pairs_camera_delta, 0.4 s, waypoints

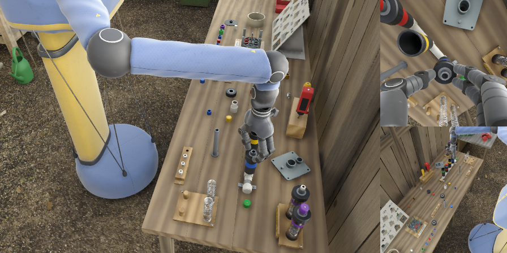R 223 85 1140, 1 72 70, 56 58 -60, 35, tips 0 -28 176, 15 29 178, -15 29 178. Base. Camera 1019, 0 -71 -70

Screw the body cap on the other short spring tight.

position x=+0 y=+0 z=+0 rotation rx=+0.2 ry=+3.9 rz=+3.8 grip=-15 thumb thumb_x=+0 thumb_y=+2 thumb_z=+0 index index_x=+0 index_y=-3 index_z=+0 middle middle_x=+0 middle_y=-4 middle_z=-1 | base forward=+0 left=+0 turn_left=+0.0
